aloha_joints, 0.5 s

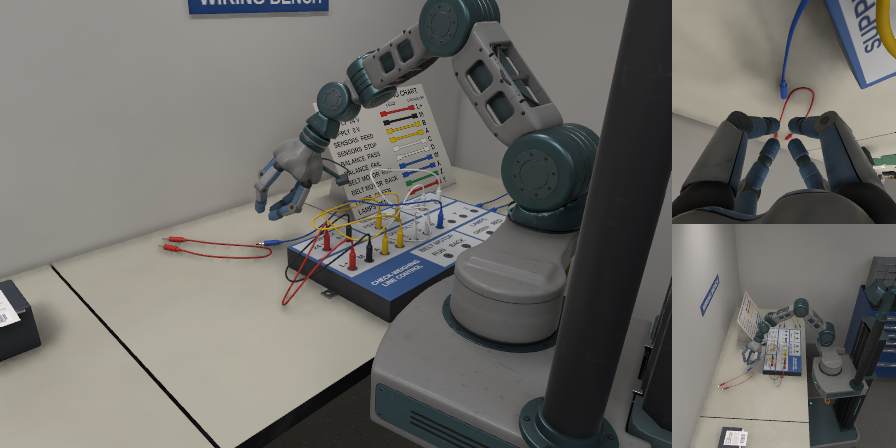R joints 89 -76 37 93 -28 24 -77, 600 -134 912, 44 35 -83, 3 92 40, 23, tips 0 -21 158, 21 0 158, 0 21 157, -21 0 158. Torso joints 579. Base. Camera -93 601 1317, 53 -75 -41, -82 -58 0
[1.552, -1.331, 0.649, 1.617, -0.497, 0.418, -1.352, 0.14, 0.000, -0.021, 0.158, 0.021, 0.000, 0.158, 0.000, 0.021, 0.157, -0.021, 0.000, 0.158, 0.579, 0.000, 0.000, 0.000]

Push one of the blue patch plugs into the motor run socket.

[1.552, -1.324, 0.743, 1.633, -0.491, 0.318, -1.421, 0.14, 0.000, -0.021, 0.157, 0.021, 0.000, 0.157, 0.000, 0.021, 0.157, -0.022, 0.000, 0.157, 0.579, 0.000, 0.000, 0.000]
